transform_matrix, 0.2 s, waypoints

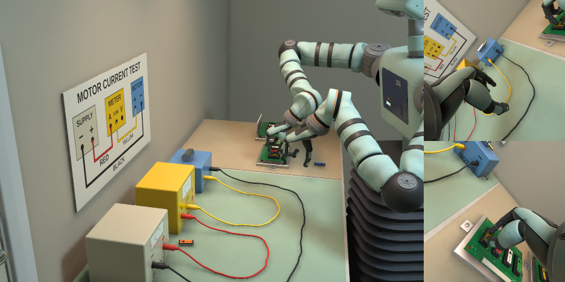R 444 -113 43, 0 0 -100, 97 -26 0, 1, tips 11 29 103, 14 48 104, 6 37 60. L 433 153 122, 0 0 -100, -96 29 0, 30, tips 13 -10 105, 13 -69 105, 5 -37 63. Base. Camera 704 1331 638, -3 -93 -36, -100 4 0
right matrix: 0.261 0.965 0.004 0.444 0.965 -0.261 0.003 -0.113 0.004 0.003 -1.000 0.043; gripper: 0.001; thumb: 0.011 0.029 0.103; index: 0.014 0.048 0.104; middle: 0.006 0.037 0.060
left matrix: -0.294 -0.956 0.003 0.433 -0.956 0.294 0.003 0.153 -0.004 -0.002 -1.000 0.122; gripper: 0.030; thumb: 0.013 -0.010 0.105; index: 0.013 -0.069 0.105; middle: 0.005 -0.037 0.063
base: 0.000 0.000 0.000

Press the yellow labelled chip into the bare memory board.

right matrix: 0.264 0.964 0.000 0.444 0.964 -0.264 -0.001 -0.115 -0.001 0.000 -1.000 0.037; gripper: 0.006; thumb: 0.013 0.026 0.104; index: 0.013 0.053 0.105
left matrix: -0.294 -0.956 0.001 0.434 -0.956 0.294 0.004 0.153 -0.004 0.000 -1.000 0.121; index: 0.013 -0.068 0.105
